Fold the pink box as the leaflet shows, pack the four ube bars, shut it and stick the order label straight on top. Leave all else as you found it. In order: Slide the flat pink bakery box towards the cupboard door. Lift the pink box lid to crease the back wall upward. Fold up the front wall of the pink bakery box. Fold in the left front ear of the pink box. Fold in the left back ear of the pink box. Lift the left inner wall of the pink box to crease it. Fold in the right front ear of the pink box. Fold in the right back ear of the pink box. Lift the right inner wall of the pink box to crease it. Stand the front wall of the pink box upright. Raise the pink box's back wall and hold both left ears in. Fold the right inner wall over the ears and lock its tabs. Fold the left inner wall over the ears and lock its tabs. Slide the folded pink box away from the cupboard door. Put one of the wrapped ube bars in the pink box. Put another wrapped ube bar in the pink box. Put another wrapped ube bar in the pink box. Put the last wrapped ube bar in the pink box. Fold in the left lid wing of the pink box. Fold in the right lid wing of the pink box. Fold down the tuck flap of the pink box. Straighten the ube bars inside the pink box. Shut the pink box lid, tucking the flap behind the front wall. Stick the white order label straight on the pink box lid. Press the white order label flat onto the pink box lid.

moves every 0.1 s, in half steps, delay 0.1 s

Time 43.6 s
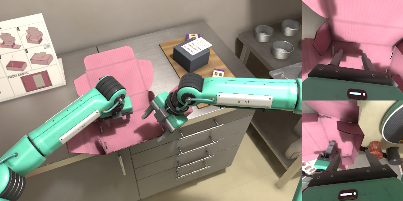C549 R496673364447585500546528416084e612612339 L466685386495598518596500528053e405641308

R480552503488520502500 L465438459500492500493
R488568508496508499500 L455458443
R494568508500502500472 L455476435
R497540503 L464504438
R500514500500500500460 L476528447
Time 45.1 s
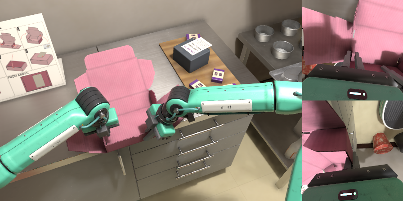C549 R491688366450586492533511406003e605618346 L457683368495599516595500533014e390642298

R500498500486500496500 L491494510
R499498498 L482494521500500500517
L475496538499500498500
L473498556497502497500
L476502561492502494500
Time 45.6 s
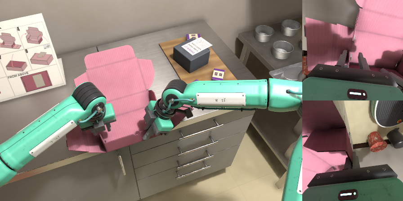C549 R491688367452587485534502406003e604619347 L452683375496599515595499532037e393642300

L478506560489502493497
L480508560489504493500
L481506551489504493500
L489502529494502496500
hold
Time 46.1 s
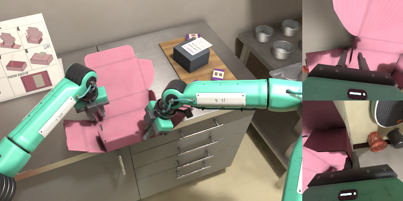C549 R491688367452587485534502406003e604619347 L447684391502600505595496530034e402645307

L501498497500500500500
hold
hold
hold
hold
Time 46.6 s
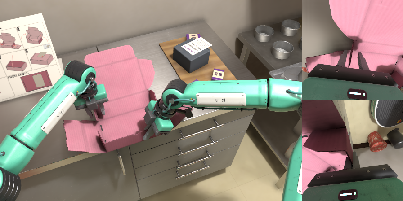C549 R491688367452587485534502406003e604619347 L447684391502600504595496530034e403645308

L499498496
L496496495
hold
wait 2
L499498498503500501483
L497498499504500501466
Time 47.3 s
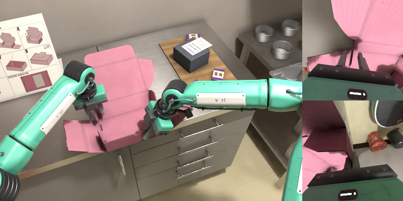C549 R491688367452587485534502406003e604619347 L446684391502600505595496530034e402645307

L497498499504498501500
L497498499504498501500
hold
L499498498504500501500
L500498494516498505500
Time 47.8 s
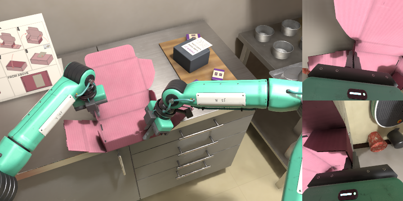C549 R491688367452587485533502406003e604619347 L446684391501600508595497530002e401645306

L502498489529498509500e464492474
L501500485535498511500
L504500486535500511500
L502502487535500511500
L502502489535500511500
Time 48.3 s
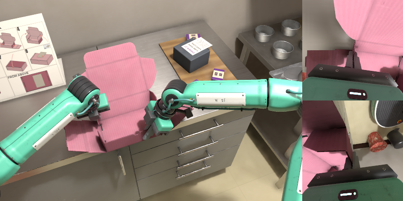C549 R491688367452587485533502406003e603619347 L447685388491593535596498529002e390643299

L502504489535500511500
L502504489535498511500
L502504489535498511500
L502506489535500511500
L503506490535500511500
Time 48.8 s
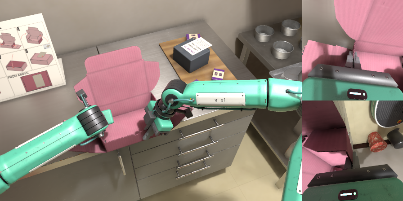C549 R491688367453587485533502406003e603619347 L448686385481575564596499529002e384644294

L501508491533500510500
L502514493521500506500
R499496498498500501519 L499520496511500502500
R499494498 L499520498
hold
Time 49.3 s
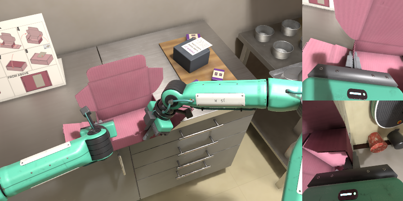C549 R491688367453587485533502406021e603619347 L449687384478560577596499528002e382646293

hold
R498494501501500502505
R499468498
R501440497500498500500e502480489
R510434499506492500500e511478483
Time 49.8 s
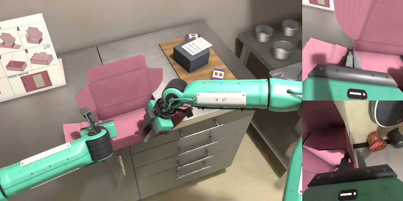C549 R491682366452586485534502406027e604617346 L449687384478560577596499528002e383646293

R523444499518482502495e525486481
R544464498534466505500e548502479
R557482500547452507493e567516475
R565494499552446510500e577528472 L500520500
R563496500552448510494
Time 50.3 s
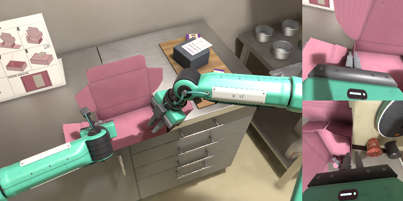C549 R504673366450586498562534429016e619619338 L449687384478560577596500528002e383646293

R560500503551448508500
R561506507549446508500
R568520515540444512500
R575534523529442516496
R582548529524436519500e562584466
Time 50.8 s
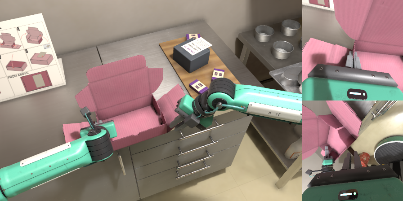C549 R522677370438578503578562487002e641637330 L449687384478560577596500528002e382646293

R582554531524436519495
R573550528522442516500
R561540524519452513500
R532520512513472508500
R510506503
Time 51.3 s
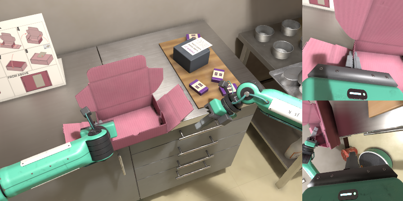C549 R540689377430570486563571532000e649651324 L449687384477560577596500528002e382646292

hold
hold
hold
hold
R496498499
hold
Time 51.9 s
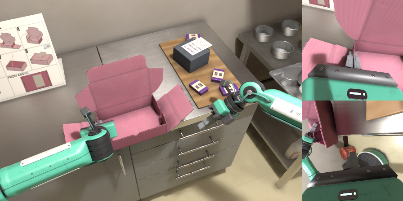C549 R540689377430570486563570533000e649651324 L449687384478560577596500528002e383646293

hold
hold
R488498527
R477494556
R467482564503498497500e448470552
R461466560506500494500
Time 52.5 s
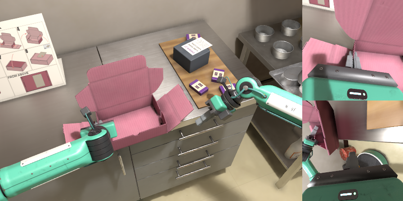C549 R537688385430570486563570533000e642648331 L449687384477560577596500528002e382646293

R457454553508502491500
R452450546509502489510
R447450543514504487508
R443452543518506483511
R441458537519506483500e434446529
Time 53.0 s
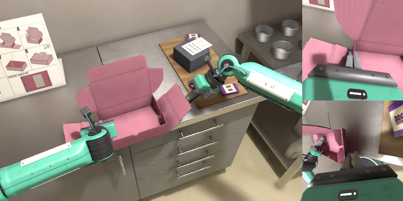C549 R524676398438578494571560538006e626637342 L449687384477560577596500528002e383646293

R437460532521506482525
R431466515525508479500
R428478499529510480525
R435502488529508486500
R445522487529506492514e464466500
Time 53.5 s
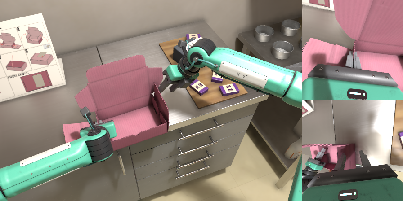C549 R505669403454587519583534544058e610623346 L448687384478560577596499528002e382646293

R461534490527506497500 L500520500
R470536491523504500484
R475536489523506499500
R482530491521508495500
R487516492513504495500
